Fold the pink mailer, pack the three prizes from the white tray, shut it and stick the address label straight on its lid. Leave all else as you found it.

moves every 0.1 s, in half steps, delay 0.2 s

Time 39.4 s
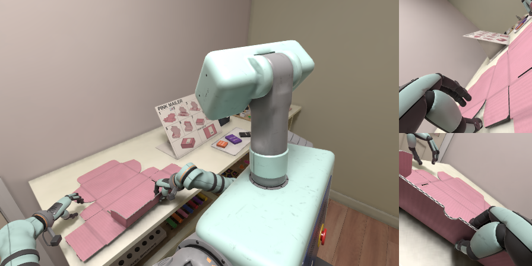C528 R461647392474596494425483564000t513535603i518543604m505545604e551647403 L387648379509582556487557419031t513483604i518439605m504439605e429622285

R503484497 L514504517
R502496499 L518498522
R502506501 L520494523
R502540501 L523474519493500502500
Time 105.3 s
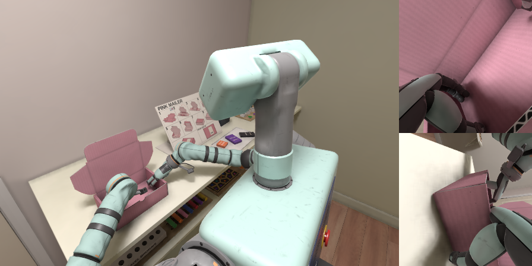C528 R451652419454585524436487424031t512517604i518561605m504561605e556628428 L420653380490599491574501433048t513489604i518429605m504429605e434624296

R498458499503500503500t501487500i500513500m500513500 L503450503t500508500i500495500m500495500
R501426496499500502500t500486500i500514500m500514500e493476517 L506412500500512500500t500508500i500493500m500493500
R514410494498502499500 L510394488500526500500
R538418513494506492500 L503406461499540502500
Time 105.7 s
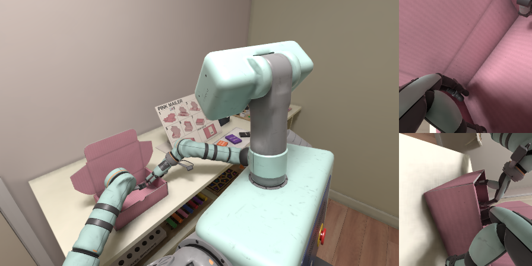C528 R451647419454585525436488424051t513508605i518571606m504571605e556626430 L420647381491599490573500432057t512495604i518426606m504426605e433624297

R561434539491510483500 L494430438501550502500
R576450560488514478500 L487458419503556505500
R584460569487516475500 L481476409503558505500
R587462572485518473500 L480484404503558505500
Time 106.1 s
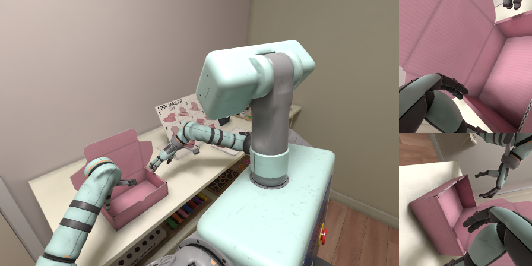C528 R461631425463590523431489428065t512500605i518578606m504578605e559616438 L420629372486599495548502412065t512500604i518422606m504421605e427616289

R586464569485516473500 L480486404505556506500
R576470560488514476500e543450511 L480486404505556506500
R559476547491512481500 L479486404502556507500e526488406
R534486527 L479486404502556507500e528488421
